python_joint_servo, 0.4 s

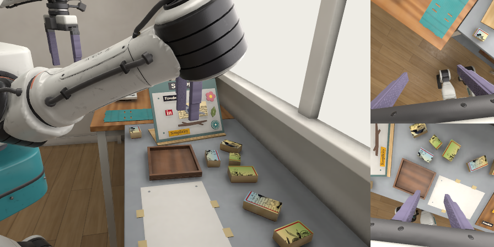R joints 147 62 -125 106 -61 99 -110, 387 -332 204, 0 1 -100, -51 -86 -1, 62. L joints 131 44 -103 95 -59 103 -129, 427 227 244, 0 0 -100, 0 -100 0, 128. Torso joints 208. Base. Camera -113 -662 422, 77 51 -39, 57 -82 3
right.servo_j([2.573, 1.076, -2.185, 1.858, -1.071, 1.733, -1.922])
right.gripper.move(0.062)
left.servo_j([2.288, 0.766, -1.805, 1.656, -1.037, 1.798, -2.251])
left.gripper.move(0.128)
torso.move(0.208)
base.move(0.000, 0.000, 0.000)

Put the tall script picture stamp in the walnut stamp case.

right.servo_j([2.506, 1.312, -2.240, 1.812, -1.308, 1.756, -1.719])
left.servo_j([2.287, 0.766, -1.806, 1.658, -1.038, 1.797, -2.250])
